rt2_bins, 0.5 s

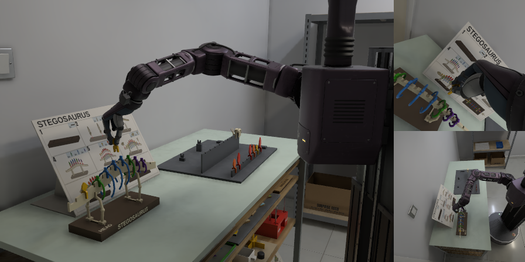R 621 -119 210, -1 1 -100, 92 -39 -1, 0, tips 13 32 104, 21 44 106, 6 44 105, -9 36 47, -18 35 43. Base. Camera 342 908 474, 4 -97 -22, -100 -4 0

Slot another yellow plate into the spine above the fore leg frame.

0 147 212 118 128 128 129 255 128 128 128 128 128 128 128 128 128 128 128 128 128 128 128 128 128 128
